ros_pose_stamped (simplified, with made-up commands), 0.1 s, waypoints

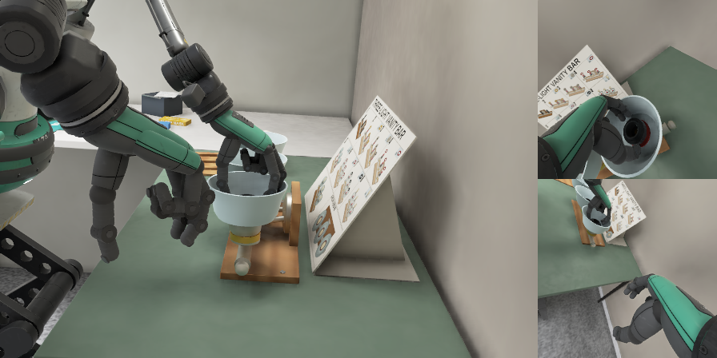R 424 -441 233, 1 -1 -100, 74 67 0, 62, tips 14 8 124, 23 85 125, 6 85 126, -10 40 66, -22 39 60. L 501 -40 145, -1 0 -100, -100 -4 1, 53, tips 15 -13 124, 23 -81 125, 6 -81 125, -10 -40 66, -22 -39 60. Base. Camera 533 -945 457, 0 95 -30, 100 2 6
right_pose: {position: {x: 0.4242, y: -0.4406, z: 0.2326}, orientation: {x: 0.405, y: 0.914, z: -0.004, w: 0.005}}
right_gripper: {position: 0.0617}
right_thumb: {thumb_x: 0.0144, thumb_y: 0.0084, thumb_z: 0.1244}
right_index: {index_x: 0.0234, index_y: 0.0848, index_z: 0.1254}
right_middle: {middle_x: 0.0060, middle_y: 0.0852, middle_z: 0.1258}
right_ring: {ring_x: -0.0101, ring_y: 0.0405, ring_z: 0.0658}
right_little: {little_x: -0.0216, little_y: 0.0391, little_z: 0.0597}
left_pose: {position: {x: 0.5005, y: -0.0404, z: 0.1454}, orientation: {x: 0.722, y: -0.692, z: -0.002, w: 0.004}}
left_gripper: {position: 0.0533}
left_thumb: {thumb_x: 0.0149, thumb_y: -0.0125, thumb_z: 0.1244}
left_index: {index_x: 0.0234, index_y: -0.0809, index_z: 0.1254}
left_middle: {middle_x: 0.0060, middle_y: -0.0808, middle_z: 0.1249}
left_ring: {ring_x: -0.0102, ring_y: -0.0402, ring_z: 0.0662}
left_little: {little_x: -0.0218, little_y: -0.0388, little_z: 0.0596}
base: {forward: 0.0000, left: 0.0000, turn_left: 0.000}

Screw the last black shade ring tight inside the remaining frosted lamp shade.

right_pose: {position: {x: 0.4245, y: -0.4410, z: 0.2329}, orientation: {x: 0.404, y: 0.915, z: -0.003, w: 0.007}}
right_gripper: {position: 0.0624}
right_thumb: {thumb_x: 0.0145, thumb_y: 0.0085, thumb_z: 0.1244}
right_index: {index_x: 0.0234, index_y: 0.0850, index_z: 0.1253}
right_middle: {middle_x: 0.0060, middle_y: 0.0854, middle_z: 0.1258}
right_ring: {ring_x: -0.0102, ring_y: 0.0408, ring_z: 0.0652}
right_little: {little_x: -0.0206, little_y: 0.0394, little_z: 0.0599}
left_pose: {position: {x: 0.4997, y: -0.0427, z: 0.1453}, orientation: {x: 0.866, y: -0.500, z: -0.001, w: 0.004}}
left_gripper: {position: 0.0532}
left_thumb: {thumb_x: 0.0148, thumb_y: -0.0117, thumb_z: 0.1244}
left_index: {index_x: 0.0234, index_y: -0.0811, index_z: 0.1254}
left_middle: {middle_x: 0.0060, middle_y: -0.0809, middle_z: 0.1249}
left_ring: {ring_x: -0.0102, ring_y: -0.0403, ring_z: 0.0656}
left_little: {little_x: -0.0215, little_y: -0.0387, little_z: 0.0596}
base: {forward: 0.0000, left: -0.0002, turn_left: -0.001}
